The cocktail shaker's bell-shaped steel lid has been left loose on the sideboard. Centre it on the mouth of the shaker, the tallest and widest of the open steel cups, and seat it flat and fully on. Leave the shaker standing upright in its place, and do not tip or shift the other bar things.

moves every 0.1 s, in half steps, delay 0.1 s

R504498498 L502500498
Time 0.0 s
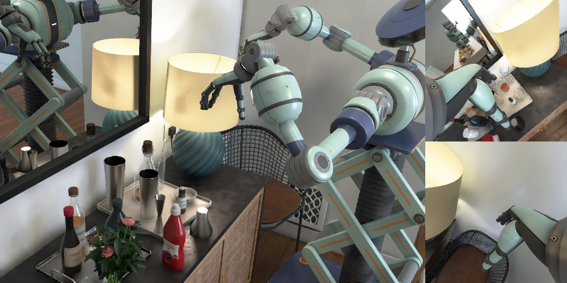C524 R550608695501600500419501559096t515488623i521606624m504606625r487607622e638583723 L521609562500600501581501441096t515512623i521394624m504394625r487393622e576621502

hold
R502498498 L504498498i501500500r500511501
Li502500500m501500500r500542494
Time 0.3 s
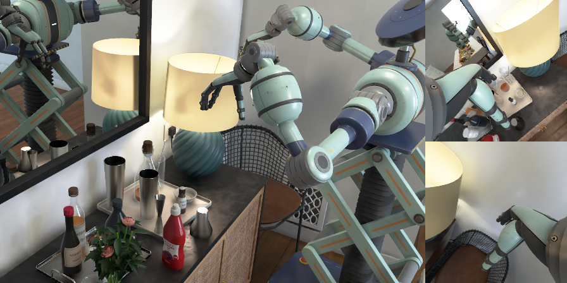C524 R550608695501600500419501559096t515488623i521606624m504606625r487607622e638583723 L521609562500600501581501441096t515512623i521394624m504394625r487393622e576621502

Li502500500m502500500r502563467
Lr503549448
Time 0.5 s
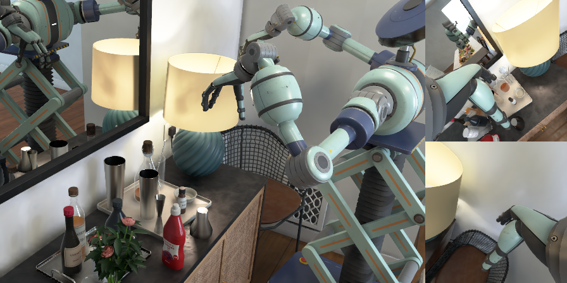C524 R550608695501600500419501559096t515488623i521606624m504606625r487607622e638583723 L521609562500600501581501441096t515512623i522395624m504394625r487402622e576621502

Lr502521457
L502498498r501502478
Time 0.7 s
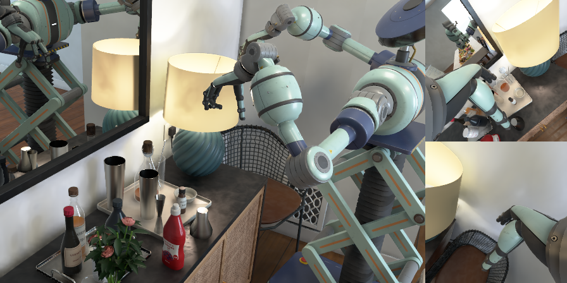C524 R550608695501600500419501559096t515488623i521606624m504606625r487607622e638583723 L521609562500600501581501441096t515512623i523395624m505394625r489452601e576621502

hold
Li500502501r500499497
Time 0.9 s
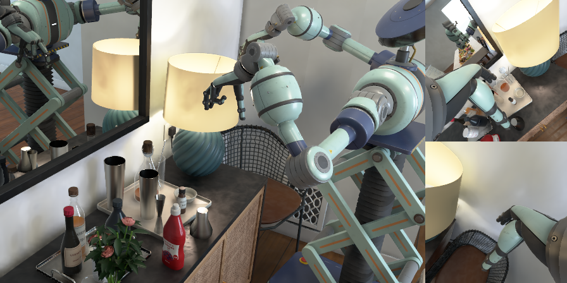C524 R550608695501600500419501559096t515488623i521606624m504606625r487607622e638583723 L521609562500600501581501441096t515512623i523394624m506394625r490460569e576621502

L499508492500498500500t500496501i500507501m500504500
L493522483500494500500t500493501i500510501m500507500
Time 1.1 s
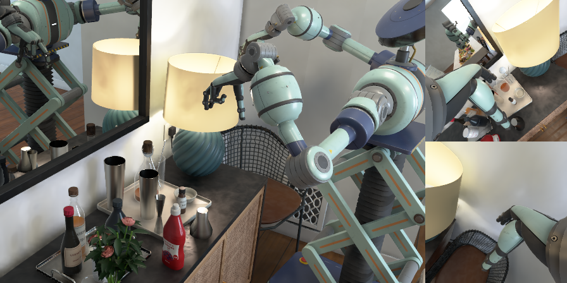C524 R550608695501600500419501559096t515488623i521606624m504606625r487607622e638583723 L521609562500600501581501441096t515512623i523395624m506394625r490460567e576621502

L486540473500488500500t500491501i501510500m500510500
L483556466500484500500t500490500i501510500m500510500
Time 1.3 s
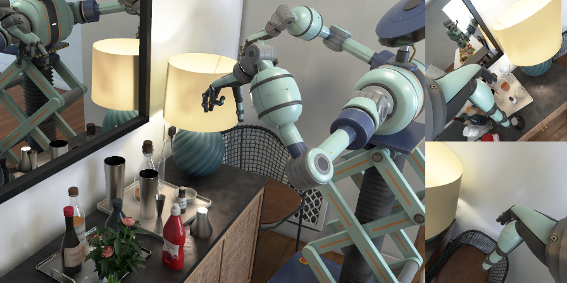C524 R550608695501600500419501559096t515488623i521606624m504606625r487607622e638583723 L520612561500600501582501443093t515508624i523402626m506398625r490459566e577623502

L479572462500482500500t500490500i500510500m500511500
L477582462498482500500t500490500i500505500m500511500
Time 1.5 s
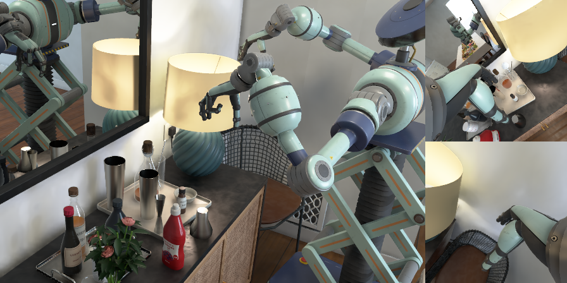C524 R550608695501600500419501559096t515488623i521606624m504606625r487607622e638583723 L518617558500600501585500448080t515502624i524409625m506405625r490459566e579629503

L479588464498484500500i500504500m500505500
L483590468500482502500t500494500i500503500m500505500
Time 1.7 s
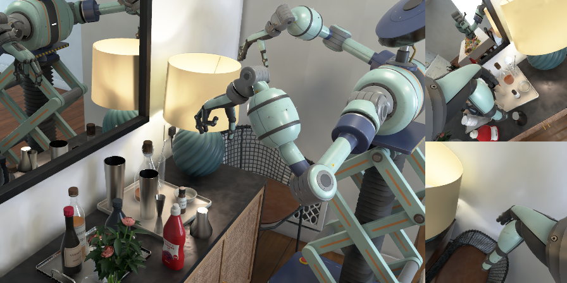C524 R550608695501600500419501559096t515488623i521606624m504606625r487607622e638583723 L515626554500600501589500453068t515495624i524414626m506412625r490459566e582635503

L486594471500482502500t500499500i500501500m500501500e536542501
L490596475498482500500t500492500i500504500m500505500r500500498
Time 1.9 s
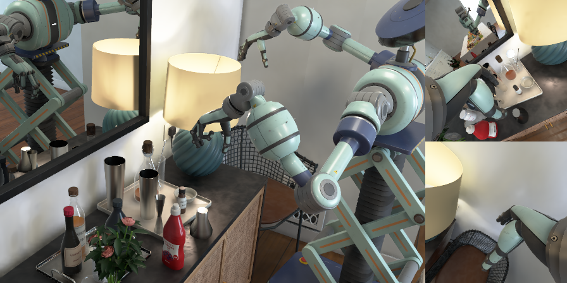C524 R549608695501600500419501559096t515488623i521606624m504606625r487607622e638583723 L513635551500600501591500459062t515492624i524416626m506414625r490459566e586642504

L494596481498482500500t500499500i500501500m501502500r500501500
L495598486500482500500t500496500i500502500m500503500
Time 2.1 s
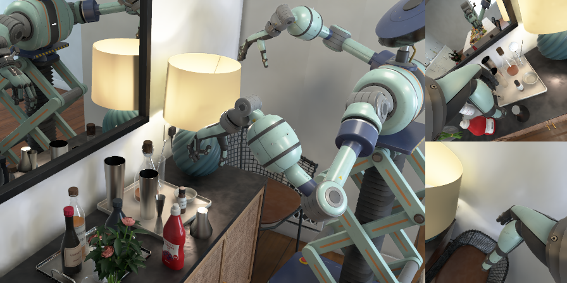C524 R550608695501600500419501559096t515488623i521606624m504606625r487607622e638583723 L511645548500600500594500465059t515490624i524417626m506416625r490459566e591647504

L497590490500484500500t500502500i500499500m500499500r500500501
L499578492500486500500t500501500m500499500
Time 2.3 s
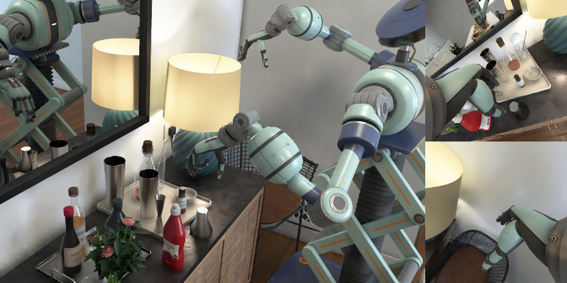C524 R550608695501600500419501559096t515488623i521606624m504606625r487607622e638583723 L511653547500600500595500470055t515488624i524418626m506418625r490460566e596652505

L502560496498488502500m500499500
L504542498500492502500
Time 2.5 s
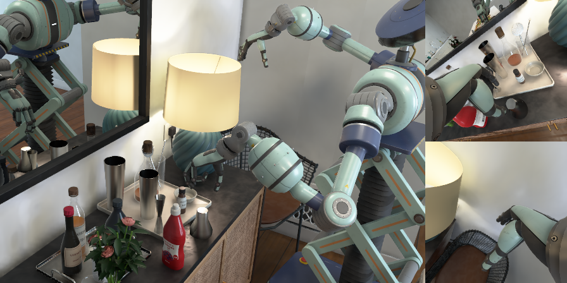C524 R549608695501600500419501559096t515488623i521606624m504606625r487607622e638583723 L510663547501600500597499476056t515488624i524418626m506418625r490460566e600655506

L502528500500494500500
L502516498
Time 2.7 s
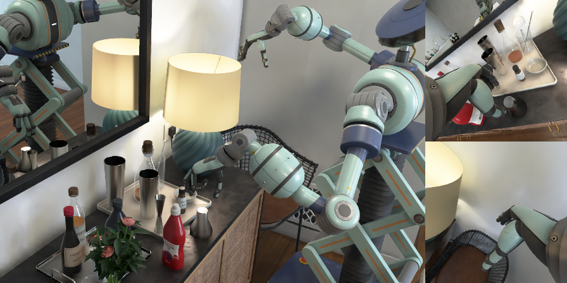C524 R550608695501600500419501559096t515488623i521606624m504606625r487607622e638583723 L510669546500600500598500480057t515489624i524417626m506417625r490460566e602657507

hold
hold
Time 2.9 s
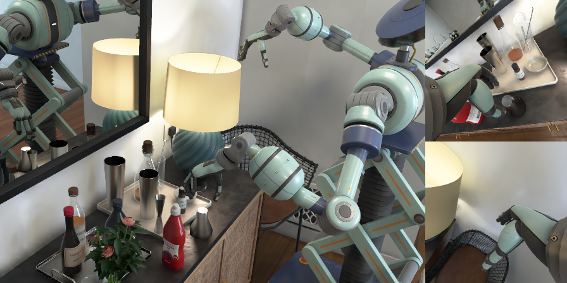C524 R550608695501600500419501559096t515488623i521606624m504606625r487607622e638583723 L510672546500600500598500481057t515489624i524417626m506417625r490460566e602658507

hold
L502498500
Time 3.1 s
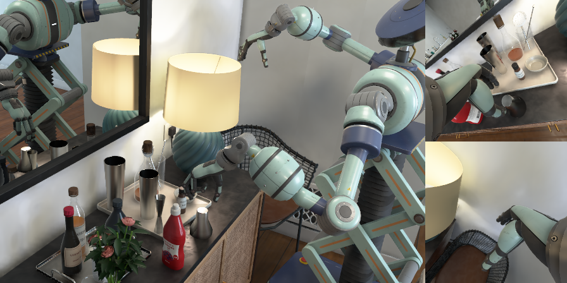C524 R550608695501600500419501559096t515488623i521606624m504606625r487607622e638583723 L510672546500600500598500481057t515489624i524417626m506417625r490460566e603658507

L502502500
L500516502
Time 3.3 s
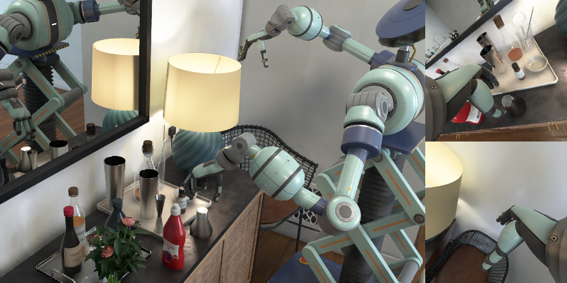C524 R550608695501600500419501559096t515488623i521606624m504606625r487607622e638583723 L510672546500600500598500481057t515489624i524417626m506417625r490460566e603658507

L500532502t500498500i500502500m500502500
L500544504t500495500i500505500m500505500
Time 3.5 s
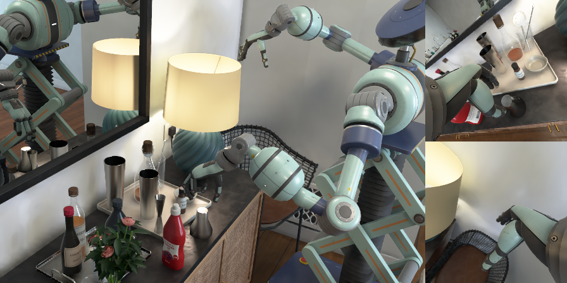C524 R550608695501600500419501559096t515488623i521606624m504606625r487607622e638583723 L510673547500600500598500481057t515489624i524417626m506417625r490460566e603658507

L500550502500502502500m500505500
L502546500t500496500i500505500m500505500
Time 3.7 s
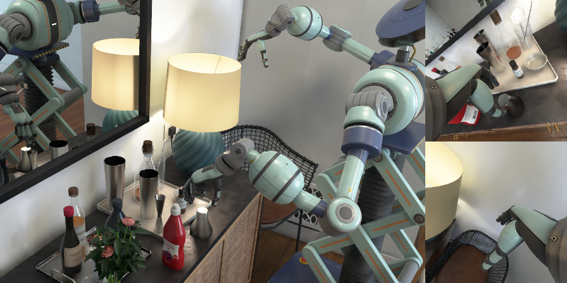C524 R550608695501600500419501559096t515488623i521606624m504606625r487607622e638583723 L509677547500600500598500481053t515487624i524419626m506419625r490460566e604660508

L504538498t500496500i500505500m500505500
L502526498t500496500i500505500m500505500
